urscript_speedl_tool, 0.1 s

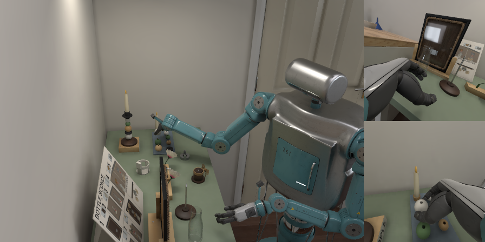R -116 993 1684, -54 79 28, 45 -1 89, 18, tips 16 23 124, 16 70 125, 6 44 68. L 182 1002 1056, -73 49 47, 59 12 79, 54, tips 15 -13 124, 21 -81 125, 4 -81 125. Base. Camera 1068, 1 48 88, 100 -2 0

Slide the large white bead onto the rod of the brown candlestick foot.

speedl(in_tool([-0.017, -0.175, -0.170, 0.32, 0.01, -0.41]), a=5) # right
rq_move(245) # right
set_thumb([-0.005, -0.021, 0.006]) # right
set_index([0.000, 0.015, 0.002]) # right
set_middle([0.000, 0.001, -0.010]) # right
speedl(in_tool([0.000, 0.000, 0.000, 0.00, 0.00, 0.00]), a=5) # left
rq_move(112) # left
set_thumb([0.000, 0.000, 0.000]) # left
set_index([0.000, 0.000, 0.000]) # left
set_middle([0.000, 0.000, 0.000]) # left
set_base([0.000, 0.000, 0.00])
